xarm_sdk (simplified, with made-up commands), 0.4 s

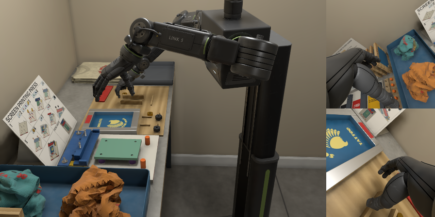R 419 -513 86, -1 -1 -100, 100 0 -1, 57, tips 13 6 104, 20 75 105, 5 75 105, -9 34 56, -18 33 50. L 501 285 492, 0 0 -100, -100 0 0, 81, tips 13 10 103, 18 -89 104, 3 -90 105, -11 -90 102, -24 -88 86. Base. Camera 531 1240 962, -15 -86 -48, -98 18 -2
right.set_servo_cartesian([419.2, -512.7, 85.6, -179.5, 0.6, 89.7])
right.set_gripper_position(598)
right.move_thumb(13.0, 5.8, 104.5)
right.move_index(19.6, 75.5, 105.4)
right.move_middle(5.3, 74.7, 105.3)
right.move_ring(-8.6, 33.6, 55.8)
right.move_little(-17.7, 32.9, 49.9)
left.set_servo_cartesian([501.0, 284.6, 492.1, 179.9, 0.1, -89.9])
left.set_gripper_position(850)
left.move_thumb(12.7, 10.3, 103.3)
left.move_index(17.7, -89.1, 104.2)
left.move_middle(3.3, -89.6, 105.2)
left.move_ring(-10.5, -90.1, 102.1)
left.move_little(-23.7, -87.9, 85.7)
base.move(0.0, 0.0, 0.0)

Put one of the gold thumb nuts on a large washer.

right.set_servo_cartesian([360.8, -448.1, 68.0, -179.6, -0.2, 71.7])
right.set_gripper_position(556)
right.move_thumb(13.0, 6.4, 104.5)
right.move_index(19.6, 72.3, 105.5)
right.move_middle(5.1, 73.4, 105.3)
right.move_ring(-8.6, 33.6, 54.8)
right.move_little(-18.3, 32.6, 50.1)
left.set_servo_cartesian([501.5, 284.5, 492.0, 179.9, 0.1, -89.9])
base.move(0.0, -0.1, 0.0)
